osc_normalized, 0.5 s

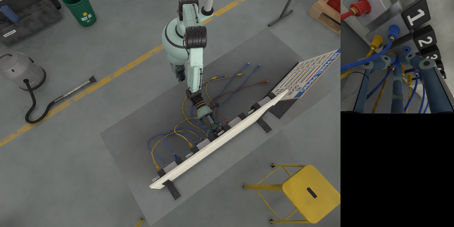R 641 -283 939, 97 -13 -18, -2 -87 49, 9, tips 0 -12 146, 10 5 146, -12 8 147. Base. Camera 835 -601 2083, -35 14 -93, 55 83 -8

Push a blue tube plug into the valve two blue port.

[-0.065, 0.006, 0.079, 0.020, 0.289, 0.203, 1.00, 0.000, 0.009, -0.001, -0.006, -0.007, -0.006, 0.012, -0.007, -0.008, 0.000, 0.000, 0.000]
